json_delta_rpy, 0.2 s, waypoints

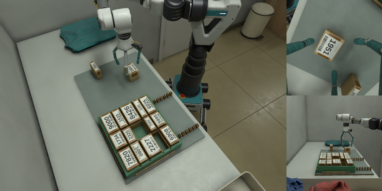R 275 -429 103, 0 0 -100, 60 -80 0, 109, tips 0 -61 199, 52 31 200, -52 31 200. Base. Camera 999 -275 875, -57 -6 -82, -9 100 -1

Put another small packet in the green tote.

{"arm": {"position": {"x": 0.4, "y": -0.8, "z": -17.0}, "rotation": {"roll": 0.0, "pitch": 0.0, "yaw": -0.1}, "grip": 0.63, "thumb": {"thumb_x": 0.0, "thumb_y": -0.5, "thumb_z": 0.0}, "index": {"index_x": -0.1, "index_y": 0.3, "index_z": 0.2}, "middle": {"middle_x": -0.3, "middle_y": 0.1, "middle_z": 0.0}}, "base": {"forward": 0.2, "left": 0.0, "turn_left": 0.0}}
